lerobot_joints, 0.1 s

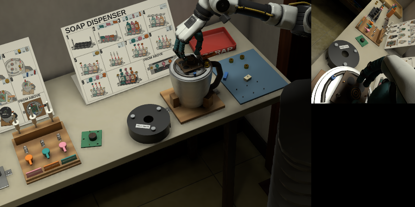R joints 9 48 112 64 -79 -17, 450 -350 1025, -1 0 -100, 81 59 -1, 31, tips 15 24 124, 24 69 125, 7 70 125, -10 40 66, -21 39 60. Torso joints 452. Base. Camera 206 1011 2150, 19 -69 -70, -98 -20 -7
{"j1.pos": 9.0, "j2.pos": 48.1, "j3.pos": 112.4, "j4.pos": 64.0, "j5.pos": -78.5, "j6.pos": -16.9, "grip.pos": 32, "thumb_x.pos": 15.2, "thumb_y.pos": 23.6, "thumb_z.pos": 123.9, "index_x.pos": 23.8, "index_y.pos": 69.5, "index_z.pos": 125.2, "middle_x.pos": 6.6, "middle_y.pos": 69.8, "middle_z.pos": 125.1, "ring_x.pos": -9.7, "ring_y.pos": 40.4, "ring_z.pos": 66.1, "little_x.pos": -21.0, "little_y.pos": 38.9, "little_z.pos": 59.8, "t1.pos": 451.7, "forward.pos": 0.0, "left.pos": 0.0, "turn_left.pos": 0.0}

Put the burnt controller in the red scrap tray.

{"j1.pos": 8.8, "j2.pos": 47.6, "j3.pos": 112.0, "j4.pos": 63.6, "j5.pos": -78.3, "j6.pos": -17.3, "grip.pos": 33, "thumb_x.pos": 15.3, "thumb_y.pos": 23.4, "thumb_z.pos": 124.0, "index_x.pos": 23.8, "index_y.pos": 69.5, "index_z.pos": 125.2, "middle_x.pos": 6.6, "middle_y.pos": 69.8, "middle_z.pos": 125.1, "ring_x.pos": -9.7, "ring_y.pos": 40.4, "ring_z.pos": 65.8, "little_x.pos": -21.7, "little_y.pos": 39.0, "little_z.pos": 59.3, "t1.pos": 451.7, "forward.pos": 0.0, "left.pos": 0.0, "turn_left.pos": 0.0}
